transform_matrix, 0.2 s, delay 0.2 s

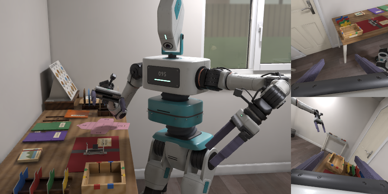R 418 -95 252, 61 78 -17, 78 -55 29, 128. L 508 496 205, 41 -55 -73, -80 -60 0, 128. Base. Camera 1385 988 602, -73 -65 -21, -66 75 0
right matrix: -0.135 0.784 0.606 0.418 0.307 -0.549 0.778 -0.095 0.942 0.291 -0.167 0.252; gripper: 0.128
left matrix: 0.437 -0.799 0.412 0.508 -0.584 -0.601 -0.546 0.496 0.684 -0.002 -0.729 0.205; gripper: 0.128
base: 0.000 0.000 0.000

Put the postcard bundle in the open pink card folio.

right matrix: -0.135 0.783 0.607 0.417 0.307 -0.549 0.777 -0.095 0.942 0.292 -0.166 0.253
left matrix: 0.438 -0.799 0.411 0.508 -0.584 -0.601 -0.546 0.496 0.684 -0.001 -0.730 0.206
base: 0.040 0.000 0.000
